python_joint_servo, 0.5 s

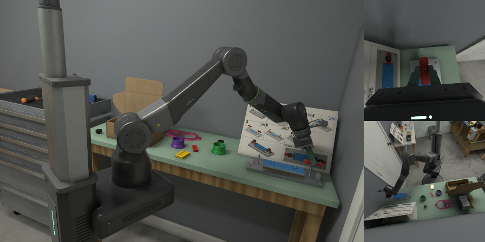R joints 22 60 58 -30 43 -118, 695 -401 952, 21 -45 -87, -91 -42 0, 23. Torso joints 499. Base. Camera -362 -682 1382, 66 69 -30, 73 -68 7
arm.servo_j([0.386, 1.053, 1.019, -0.525, 0.745, -2.054])
arm.gripper.move(0.023)
torso.move(0.499)
base.move(0.000, 0.000, 0.000)

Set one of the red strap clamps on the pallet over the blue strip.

arm.servo_j([0.388, 1.065, 1.031, -0.532, 0.718, -2.055])
arm.gripper.move(0.013)
